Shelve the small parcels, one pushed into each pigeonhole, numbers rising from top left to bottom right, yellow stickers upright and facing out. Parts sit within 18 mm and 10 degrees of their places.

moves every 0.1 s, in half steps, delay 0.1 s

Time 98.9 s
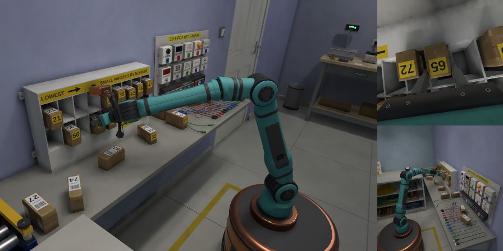C527 R404635517427549548445500417051

R503496501500500500510
R503496501500500500507
hold
hold
R508498499
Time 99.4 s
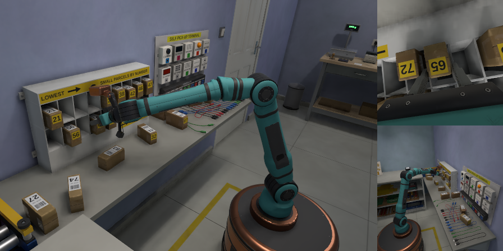C527 R404635517427549548445500417058

R520498492
R536496478
R555496466
R570500464
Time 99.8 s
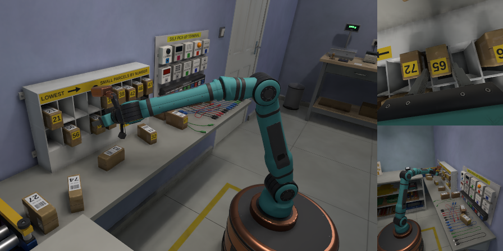C527 R409635514427548548445500417058

R579504476497504499500
R587510496496506495500
R595518521494512492500
R603526544494514490500
